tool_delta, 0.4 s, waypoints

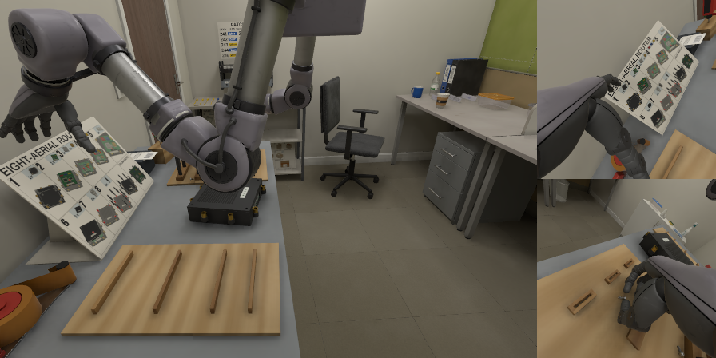R -124 497 1051, 0 100 0, 32 -1 -95, 4, tips 16 33 109, 22 60 109, 5 44 74, -11 40 66, -27 37 60. L -410 196 521, 0 100 0, 89 0 -46, 96, tips 15 37 107, 29 -132 104, 5 -133 105, -19 -133 101, -45 -125 82. Base. Camera 1366, -2 47 88, 100 3 0

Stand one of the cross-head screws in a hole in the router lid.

R500500500500500500496t500505500i500493501m500500500r500500500l500499500 L500500500t500500500i500500499m500500500r500500500l500500500 B500500500
